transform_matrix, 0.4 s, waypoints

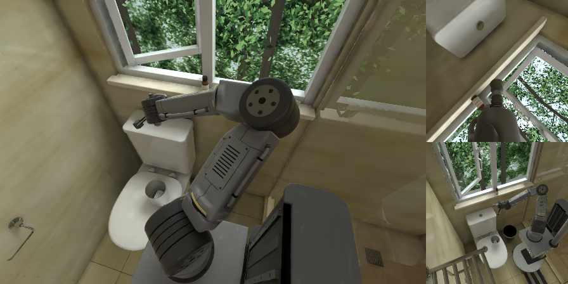R 323 -436 619, 42 -70 -57, 81 2 58, 40. Camera -41 79 1121, 16 -60 -78, -97 -26 0
matrix: 0.400 0.813 0.424 0.323 0.710 0.017 -0.704 -0.436 -0.579 0.583 -0.570 0.619; gripper: 0.040

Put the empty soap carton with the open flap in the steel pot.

matrix: 0.399 0.813 0.424 0.296 0.710 0.018 -0.704 -0.453 -0.580 0.582 -0.570 0.619
